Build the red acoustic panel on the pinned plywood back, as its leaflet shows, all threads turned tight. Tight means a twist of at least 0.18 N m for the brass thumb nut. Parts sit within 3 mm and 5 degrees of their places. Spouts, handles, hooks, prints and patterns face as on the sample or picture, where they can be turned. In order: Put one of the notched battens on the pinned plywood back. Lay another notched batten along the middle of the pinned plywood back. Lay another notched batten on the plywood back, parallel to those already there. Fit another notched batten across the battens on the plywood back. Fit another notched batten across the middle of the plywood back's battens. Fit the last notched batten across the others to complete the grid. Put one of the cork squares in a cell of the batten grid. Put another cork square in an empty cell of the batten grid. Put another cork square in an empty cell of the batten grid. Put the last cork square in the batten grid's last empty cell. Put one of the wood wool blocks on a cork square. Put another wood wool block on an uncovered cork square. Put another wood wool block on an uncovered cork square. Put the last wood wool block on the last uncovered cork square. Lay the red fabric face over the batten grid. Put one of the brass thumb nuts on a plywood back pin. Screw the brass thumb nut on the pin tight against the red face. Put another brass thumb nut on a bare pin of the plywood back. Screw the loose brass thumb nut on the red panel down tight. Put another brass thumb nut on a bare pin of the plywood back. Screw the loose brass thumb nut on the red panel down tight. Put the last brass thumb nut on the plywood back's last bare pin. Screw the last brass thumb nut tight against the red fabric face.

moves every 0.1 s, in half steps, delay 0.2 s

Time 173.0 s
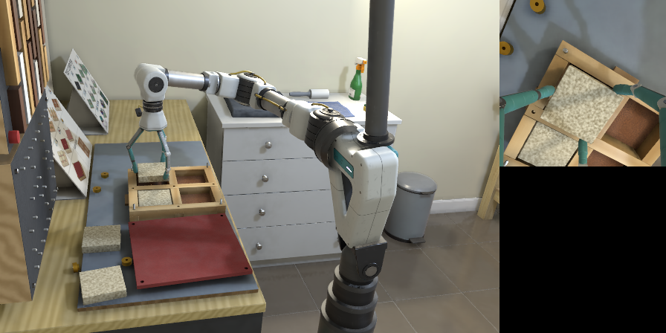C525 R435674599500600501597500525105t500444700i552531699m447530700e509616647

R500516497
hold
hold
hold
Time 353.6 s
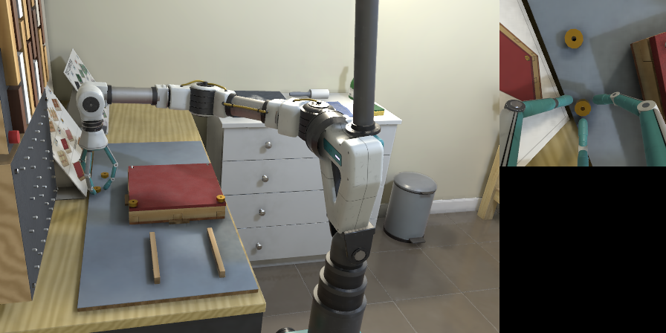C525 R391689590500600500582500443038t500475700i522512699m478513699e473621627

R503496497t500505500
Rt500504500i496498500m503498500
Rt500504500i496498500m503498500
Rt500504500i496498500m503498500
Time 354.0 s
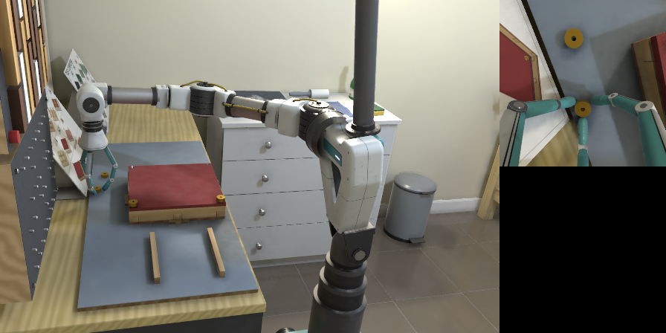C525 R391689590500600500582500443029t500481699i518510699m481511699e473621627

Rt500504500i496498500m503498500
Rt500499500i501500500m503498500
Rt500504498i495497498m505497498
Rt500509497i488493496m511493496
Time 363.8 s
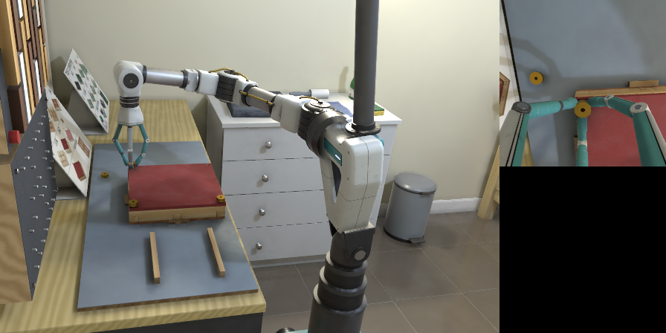C525 R415675611500600500586500449019t500484699i514507700m485507699e492616654

R503496497500654500500t500513496i485494494m515491494
R503496497500654500500t500511497i488495496m512492496
R503496497500654500500m512492495
R503496497500654500500i487495496
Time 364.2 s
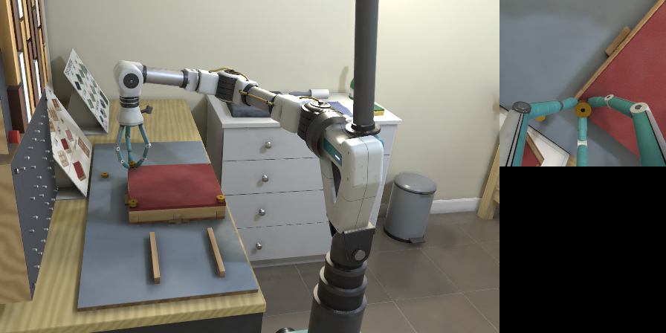C525 R415675611500600500521500402020t500484699i514508700m485508699e492616654

R503496497500654500500e499498498
R503496497500648500500t500508498i490496497m510494497
R502496499500610500500t500503499i497498499m503498499
R502496499t500499500i501500500m499500500
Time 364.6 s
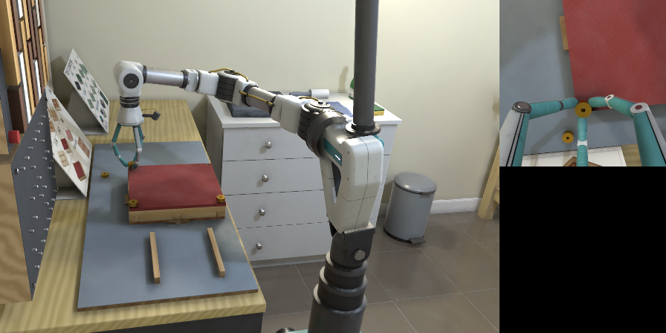C525 R415675611500600500444500417020t500484699i514508700m485508699e492616654

Rt500499500i501501500m499500500
Rt500498500i501502500m498500500
Rt500498500i501502500m498501500
Rt500497500i502502500m497502500
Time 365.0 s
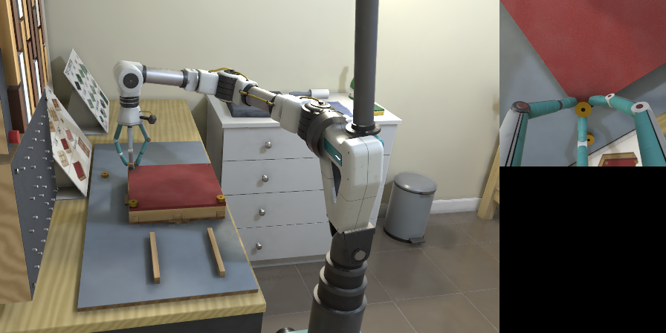C525 R415675611500600500423500436024t500482700i517509700m484509700e492616654

Rm498501500
Rt500498500
hold
R503496497500494500500t500498500i501501499m499501500
R503496497500456500500
R503496497500410500500
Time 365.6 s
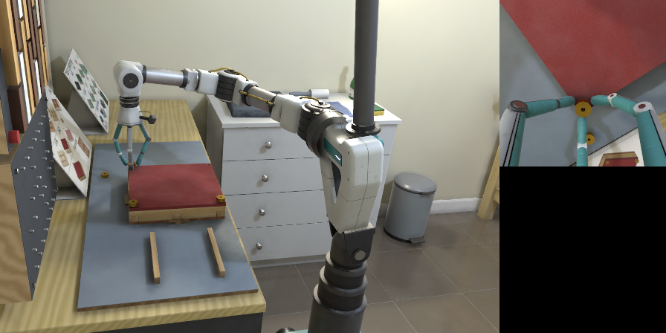C525 R415675611500600500423500436030t500479700i519511700m481510700e492616654

R504496499500374500500
R503496500500354500500
R503498500500348500500
R502498499500346500500e499498498
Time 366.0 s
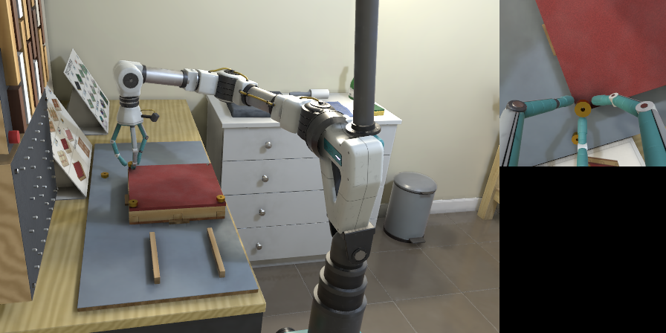C525 R415675611500600500458500409033t500477700i520512699m480511700e492616654

R503498497500344500500
R503496497500344500500
R503496497500344500500
R502496499500344500500
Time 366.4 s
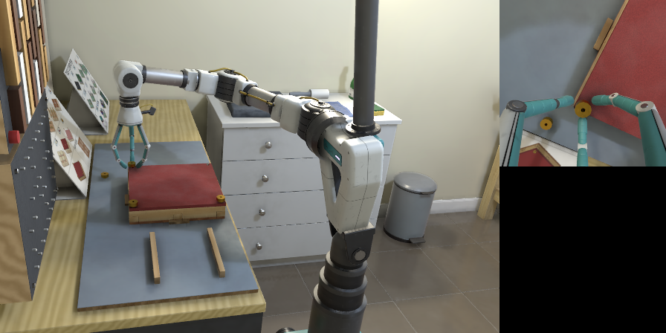C525 R415675611501600500538500407033t500477700i520512699m480511700e492616654

R502496499500344500500
R503496497498344501500
R503496497498344501500e500498500
R504498499500344500500
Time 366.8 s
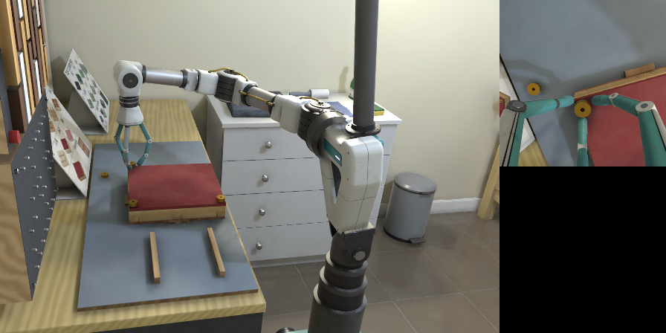C525 R415675611501600500594500465033t500477700i520512699m480511700e492616654

R503498500500344500500
R502498499500344500500
R502496499500344500500
R503496497498344501500
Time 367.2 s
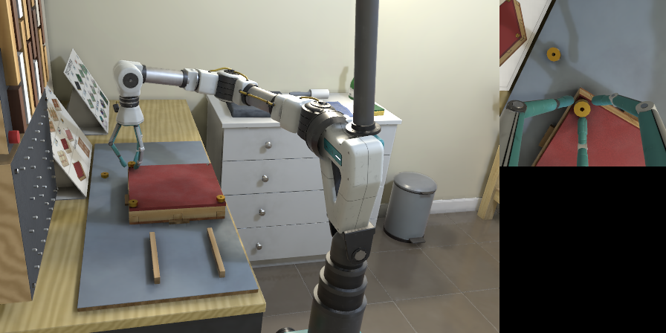C525 R415675611500600500589500545033t500477700i520512699m480511700e492616654

R503496497500344500500e499496498
R504498499500344500500
R503496497500344500500
R503496497500344500500
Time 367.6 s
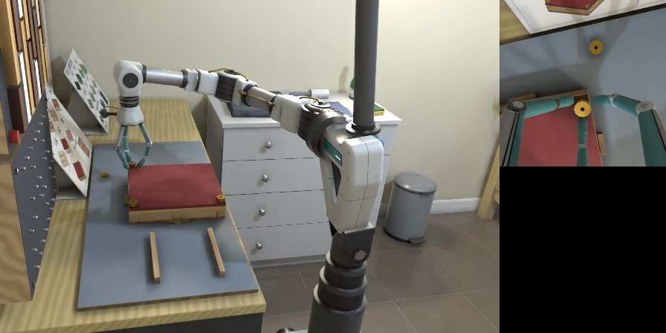C525 R415675611500600500527500596033t500477700i520512699m480511700e492615654

R503496500500344500500
R503498500500344500500
R502496499500344500500
R503496497500344500500
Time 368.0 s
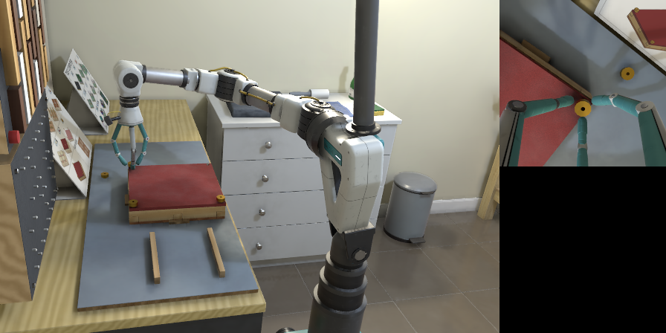C525 R415675611500600500448500585033t500477700i520512699m480511700e492616654

R503496497500344500500e500498500
R503498497500352500500
R502498499500390500500
hold
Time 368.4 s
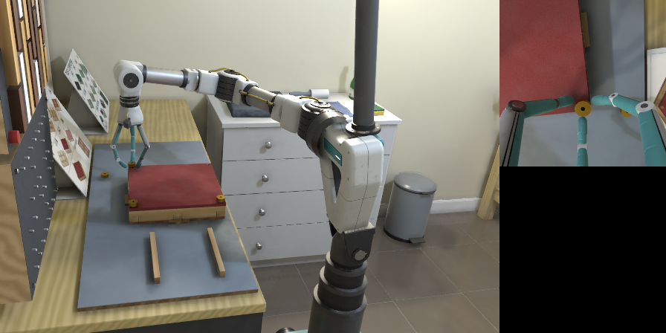C525 R415675611500600500402500519033t500477700i520512699m480511700e492616654

hold
R504496499500490500500
R504496499
hold
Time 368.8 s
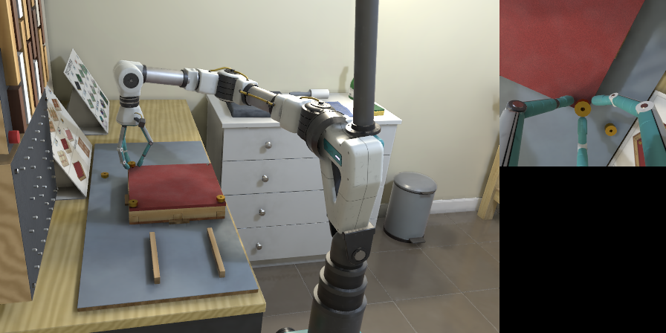C525 R415675611500600500402500482033t500477700i520512699m480511700e492615654

hold
Rt500503500i498499500m503499500
Rt500506500i496498500m505498500
Ri496498500m505497500
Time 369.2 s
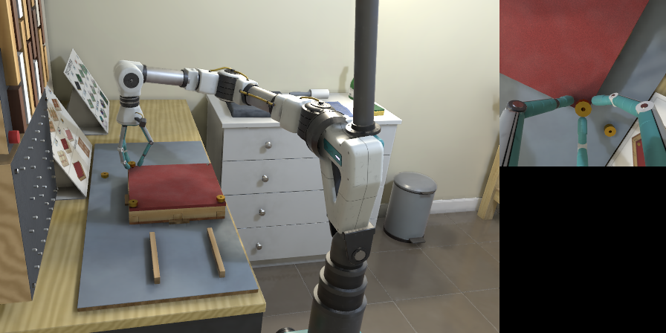C525 R415675611500600500402500481032t500478700i519511699m481511700e492615654

Rt500506500i496497500m505497500
Rt500501500i496497501m505497500
Rt500502499i499499500m502499499
Rt500507497i493496497m508495496
Rt500513496i486492494m514492494
R502498499500506500500t500515495i482490493m518489493
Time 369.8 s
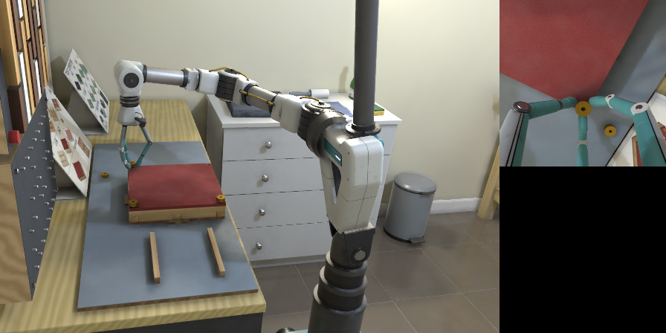C525 R415675611500600500402500481022t500483700i516509700m485508700e492615654

R503496497500542500500
R502496499500584500500m517490493
R502496496500618500500
R500496497500636500500i482490493
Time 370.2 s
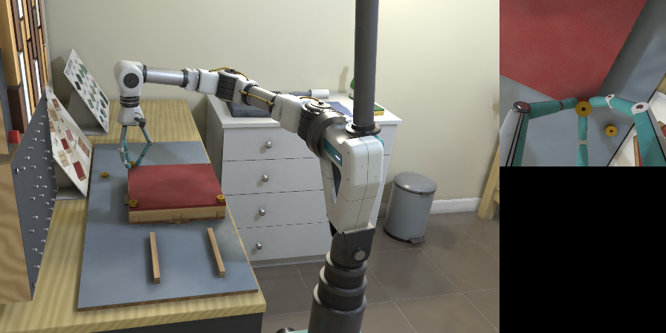C525 R415675611500600500400500491019t500485699i515509699m487507699e492616654

R500496497500642500500t500511496i485492494m514492495
R502496499500644500500t500512496i484492494m515492494e499498498
R502496499501646502500t500514495i483491493m517491493
R502496499501646502500
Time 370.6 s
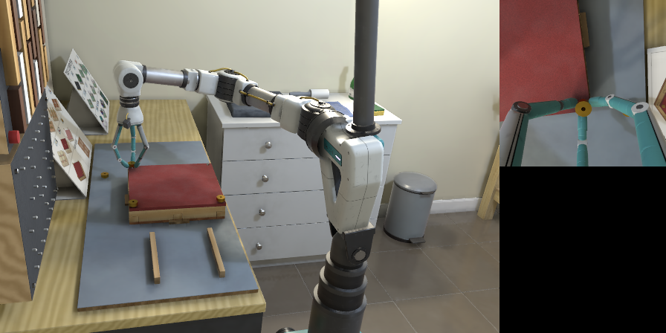C525 R415675611500600500418500557020t500484699i515508699m486507699e492616654

R502496499501646502500
R502496499500646500500t500514496
R500496500500646500500
R500496500500646500500e499498498
